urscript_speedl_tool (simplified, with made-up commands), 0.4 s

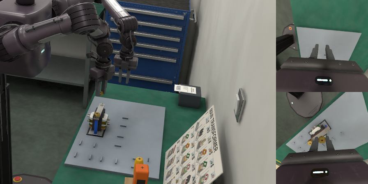R -71 799 1512, 0 100 0, 62 1 78, 25. L 27 828 1717, 0 100 0, 99 0 -11, 24. Base. Camera 975, 5 46 89, 99 -12 0

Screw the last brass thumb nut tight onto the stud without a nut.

right: speedl(in_tool([0.018, 0.056, 0.081, -0.02, 0.00, -0.83]), a=5)
right: rq_move(217)
left: speedl(in_tool([0.000, 0.000, 0.000, 0.00, 0.00, 0.00]), a=5)
left: rq_move(199)
set_base([0.000, 0.000, 0.000])
